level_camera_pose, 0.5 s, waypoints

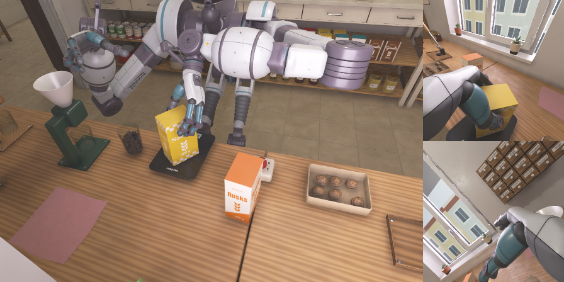R -333 354 725, 75 17 -64, -61 -20 -77, 119, tips 21 -14 152, 30 130 154, 6 130 155. L -137 540 642, -51 79 -34, -56 0 83, 67, tips 21 -13 153, 29 -101 155, 5 -101 154. Camera 697, -4 70 72, 100 5 0
R417588431575517436439480423119t500500500i500500500m500500500 L466635410449579466444500583067t500500500i500500500m500500500

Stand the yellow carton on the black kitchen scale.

L466635410449579466444500583085t500508500i500492500m500492500
